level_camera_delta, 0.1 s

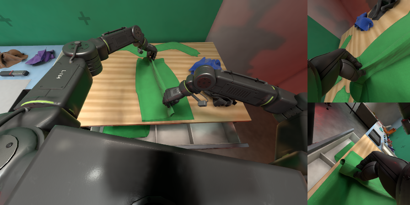R 75 447 219, 0 100 0, -100 0 -6, 0, tips 11 31 105, 18 43 106, 5 43 106, -10 37 102, -24 40 92. L -10 476 573, 0 100 0, -93 0 -37, 0, tips 16 -28 104, 18 -40 105, 4 -37 105, -10 -38 103, -23 -40 92. Base. Head 10 62. Camera 688, 0 89 47, 100 0 0

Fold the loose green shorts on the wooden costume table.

R512512500500500500500t508541474i497476487m499488493r501496498l500501500 L507507501500499500500t502464480i496522487m501511493r500499500l500499500 B500500500 E500500
